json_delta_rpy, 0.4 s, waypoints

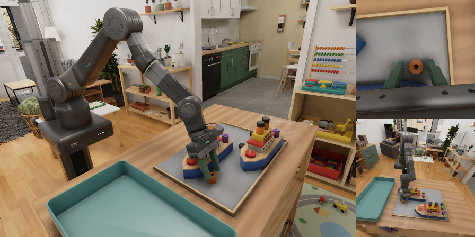R 747 152 832, 39 0 -92, 0 -100 0, 45. Base. Camera 1042 -306 1271, -63 66 -41, 74 67 -6

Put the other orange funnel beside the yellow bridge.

{"arm": {"position": {"x": 3.0, "y": 0.2, "z": -12.0}, "grip": 0.05}, "base": {"forward": -0.1, "left": 0.1, "turn_left": 0.0}}
